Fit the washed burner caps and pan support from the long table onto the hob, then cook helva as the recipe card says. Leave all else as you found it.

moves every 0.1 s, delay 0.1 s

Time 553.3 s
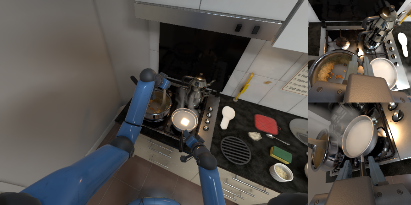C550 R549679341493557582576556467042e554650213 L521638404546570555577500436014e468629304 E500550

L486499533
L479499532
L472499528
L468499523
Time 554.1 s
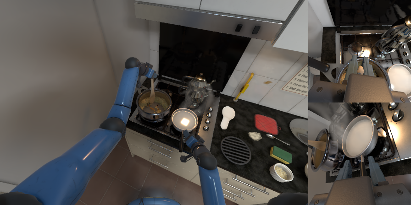C550 R549679341493557582576556467042e554650213 L498638422546570555577500436014e458619315 E500550

L477500484
L484500479
L492500475
L500500473
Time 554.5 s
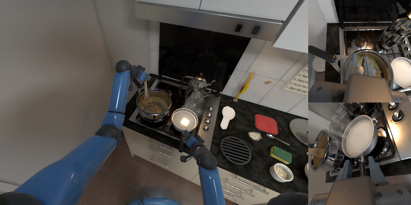C550 R550679341493557582576556467042e554650213 L491638412546570555577500436014e455627308 E500550

L509500473
L516500474
L520499478
L523500483
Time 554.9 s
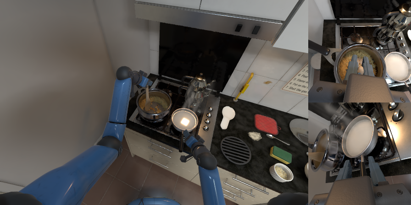C550 R549679341493557582576556467042e554650213 L497638403546570555577500436014e457634301 E500550

L524500490
L523500495
L519499501
L515499506
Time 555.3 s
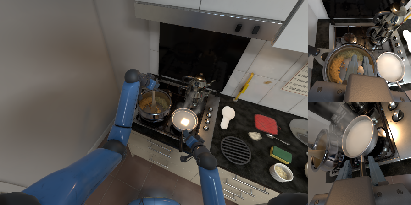C550 R549679341493557582576556467042e554650213 L506638400546570555577500436014e461634300 E500550

L511499508
L507500509
L503499511
L501500511
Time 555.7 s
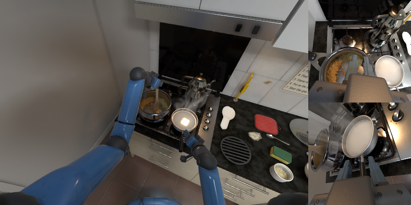C550 R549679341493557582576556467042e554650213 L510638405546570555577500436014e463631303 E500550

L499500510
L498499510
L497499510
L496499511
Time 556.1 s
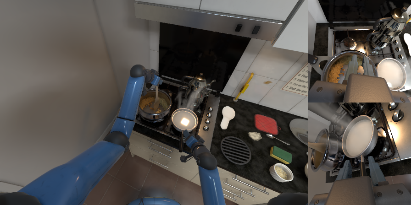C550 R549679341493557582576556467042e554650213 L509638409546570555577500436014e463628306 E500550

L493500512
L490500512
L486499512
L483499511
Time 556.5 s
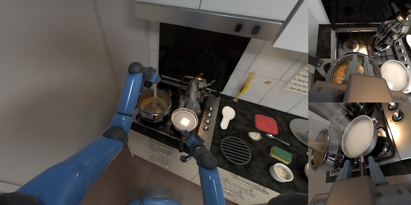C550 R549679341493557582576556467042e554650213 L505638415546570555577500436014e461625309 E500550

L480499508
L479499503
L478500497
L481500491
